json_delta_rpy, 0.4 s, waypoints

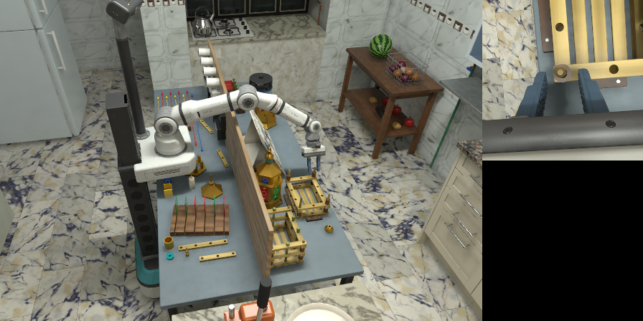R 751 -241 111, -4 -44 -90, -100 8 0, 35. Base. Camera 11 -1532 1369, 20 74 -64, 97 -26 0

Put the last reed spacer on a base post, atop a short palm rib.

{"arm": {"position": {"x": -21.0, "y": 52.9, "z": 77.7}, "rotation": {"roll": -0.3, "pitch": 0.0, "yaw": -0.6}, "grip": 0.38}, "base": {"forward": 0.0, "left": -0.1, "turn_left": 0.0}}
